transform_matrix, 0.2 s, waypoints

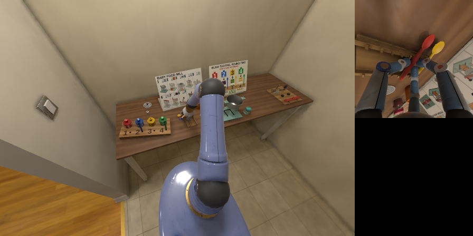R 634 -103 29, 38 -2 -92, 92 6 38, 12, tips 0 -17 146, 11 8 146, -9 7 147. Base. Head -14 50. Camera 15 132 785, 62 -16 -77, -24 -97 0
matrix: -0.051 0.923 0.380 0.634 0.998 0.063 -0.019 -0.103 -0.042 0.378 -0.925 0.029; gripper: 0.012; thumb: 0.000 -0.017 0.146; index: 0.011 0.008 0.146; middle: -0.009 0.007 0.147
base: 0.000 0.000 0.000
head: -0.246 0.873

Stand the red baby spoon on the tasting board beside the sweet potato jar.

matrix: -0.053 0.923 0.382 0.634 0.998 0.065 -0.018 -0.103 -0.041 0.380 -0.924 0.032; gripper: 0.000; thumb: 0.000 -0.013 0.145; index: 0.010 0.005 0.145; middle: -0.007 0.003 0.145
